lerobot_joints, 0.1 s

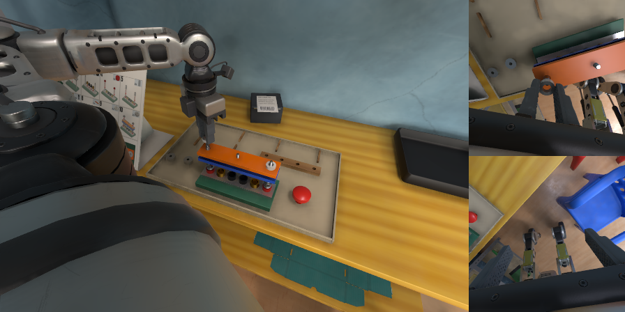R joints 115 31 -91 102 -66 97 -107, 393 -91 332, 0 0 -100, 0 -100 0, 110. L joints 86 102 -89 122 89 -88 20, 284 441 169, 1 0 -100, 0 -100 0, 22. Torso joints 412. Base. Head 53 45. Camera 89 65 508, 43 57 -70, 80 -60 0
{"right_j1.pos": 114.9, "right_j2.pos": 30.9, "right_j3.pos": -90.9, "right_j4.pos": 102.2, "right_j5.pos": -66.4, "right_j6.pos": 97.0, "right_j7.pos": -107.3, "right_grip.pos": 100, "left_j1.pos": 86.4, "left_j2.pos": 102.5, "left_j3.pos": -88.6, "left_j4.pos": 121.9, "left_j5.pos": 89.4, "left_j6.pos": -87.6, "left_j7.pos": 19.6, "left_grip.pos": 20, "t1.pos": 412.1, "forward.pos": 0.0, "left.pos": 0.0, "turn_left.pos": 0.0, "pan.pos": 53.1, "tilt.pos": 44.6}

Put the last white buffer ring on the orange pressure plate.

{"right_j1.pos": 114.9, "right_j2.pos": 30.9, "right_j3.pos": -90.9, "right_j4.pos": 102.3, "right_j5.pos": -66.4, "right_j6.pos": 96.9, "right_j7.pos": -107.3, "right_grip.pos": 100, "left_j1.pos": 87.3, "left_j2.pos": 102.5, "left_j3.pos": -89.5, "left_j4.pos": 122.0, "left_j5.pos": 89.3, "left_j6.pos": -87.6, "left_j7.pos": 19.8, "left_grip.pos": 13, "t1.pos": 412.3, "forward.pos": 0.1, "left.pos": 0.2, "turn_left.pos": 0.0, "pan.pos": 53.1, "tilt.pos": 44.6}
